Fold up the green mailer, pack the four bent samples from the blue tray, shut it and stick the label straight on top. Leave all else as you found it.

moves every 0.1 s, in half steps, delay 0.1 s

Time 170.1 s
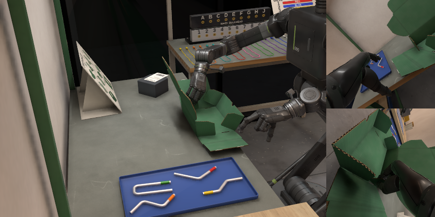C526 R524688645458591498507501400000t514538623i520549625m505550624r488551621l473551609e580650735 L573675544454588495588547510096t515512623i523395624m506394625r490460566l479461560e687637514

hold
L501498503
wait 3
R501500503i499482492r500496498
hold
R502500505
hold
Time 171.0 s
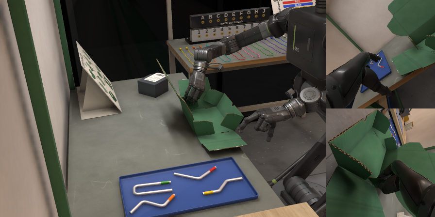C526 R523687646459591498507501400000t514538623i521549625m505550624r488551621l473551609e580649735 L573675544454588495588547510096t515512623i523395624m506394625r490460566l479461560e687637514

R501500503
hold
hold
hold
hold
hold
hold
hold
hold
hold
Rt503529487r501495498l501499499
hold
hold
hold
hold
Rm500493496l500501500
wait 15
Rr501494497l499501500 L501506512499498506500t500491502i500506501m500504500
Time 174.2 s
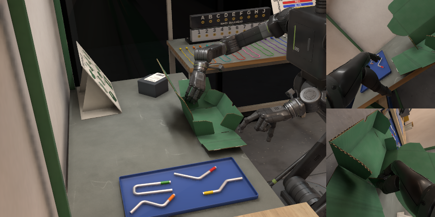C526 R524687646459591498507501400000t514537623i521549625m504550624r488550621l474552609e580649735 L573675544454588495588547510096t515512623i523395624m506394625r490460566l479461560e687637514

L501514522499496513500t500485502i500512501m500510500
L501520531497494516500t500485501i501514500m500513500
L501520531496494518500t500495500i501504500m500512500
L501520531496494518500t500497500i500504500m500505500
L502522529496496518500t500496500
